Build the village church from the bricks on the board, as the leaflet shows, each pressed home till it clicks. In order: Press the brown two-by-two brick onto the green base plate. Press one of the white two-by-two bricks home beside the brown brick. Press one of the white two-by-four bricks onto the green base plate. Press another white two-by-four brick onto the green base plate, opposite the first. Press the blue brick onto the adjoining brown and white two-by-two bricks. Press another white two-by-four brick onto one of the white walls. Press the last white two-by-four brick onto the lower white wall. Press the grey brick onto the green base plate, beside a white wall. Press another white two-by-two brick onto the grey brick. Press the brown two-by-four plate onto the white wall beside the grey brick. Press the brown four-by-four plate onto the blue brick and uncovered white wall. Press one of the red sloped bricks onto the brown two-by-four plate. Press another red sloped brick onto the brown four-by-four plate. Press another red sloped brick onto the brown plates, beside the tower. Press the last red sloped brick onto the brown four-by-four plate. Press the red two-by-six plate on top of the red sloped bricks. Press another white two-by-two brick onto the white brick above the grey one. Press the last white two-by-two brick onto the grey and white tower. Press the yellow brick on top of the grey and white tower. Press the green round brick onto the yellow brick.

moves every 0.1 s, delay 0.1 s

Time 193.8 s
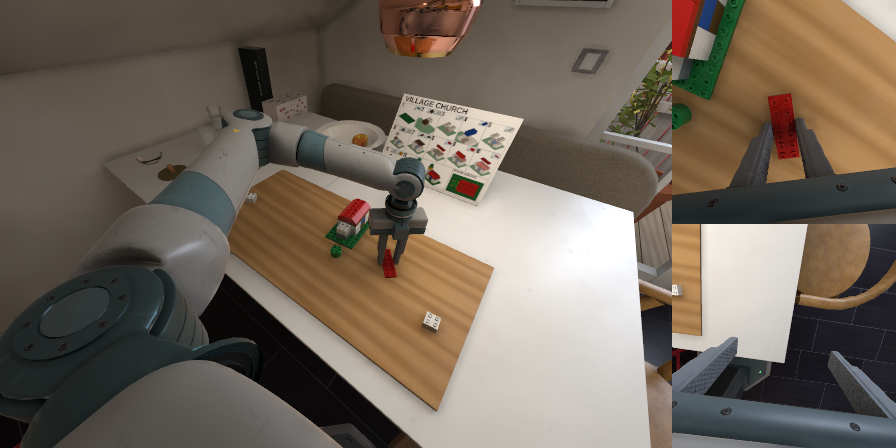C544 R618565254500600500579500439128e647512175 L535641361499600500600501505024e453559376 E538543

hold
L499499499
L499494499
L499487499
L499475499
L499463499
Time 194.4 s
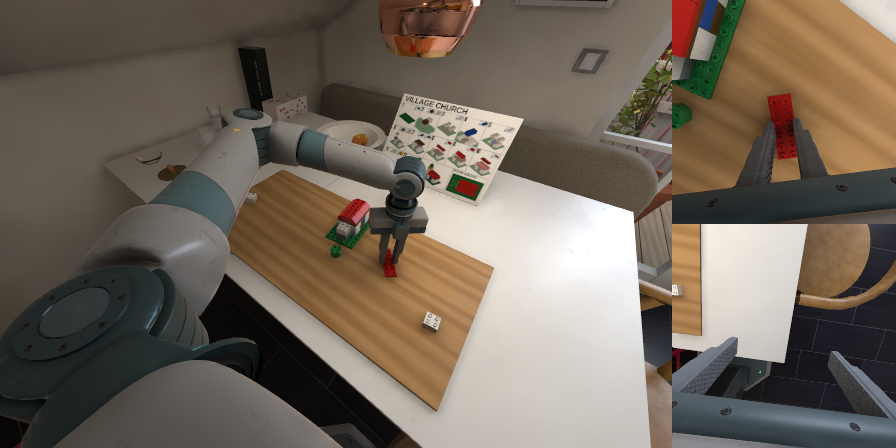C544 R618565254500600500579500439128e647512175 L535639361500600500600500505025e452557376 E538543

L499454500
L498449501500501500500
L494449510500505500500
L488454520500509500500
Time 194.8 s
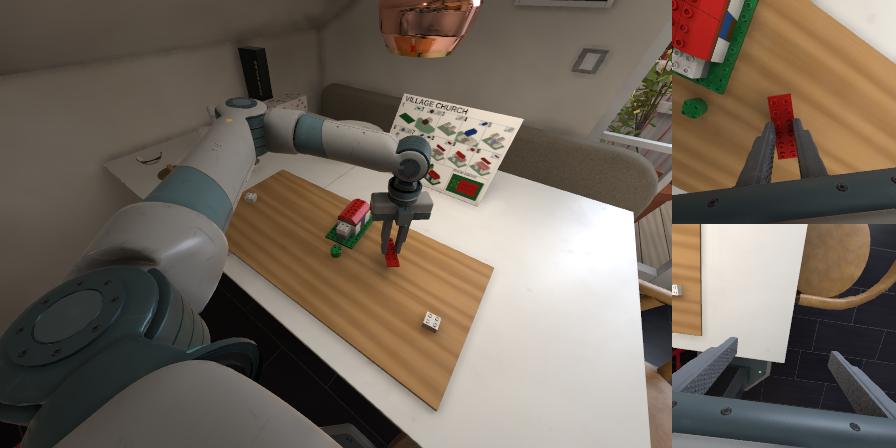C544 R618565254500600500579500439128e647512176 L535625361500600500600500505025e451551376 E538543

L480467534500515500500e476485498
L474481545500520500500e471491497
L469492553500523500500
L468497557500524500500
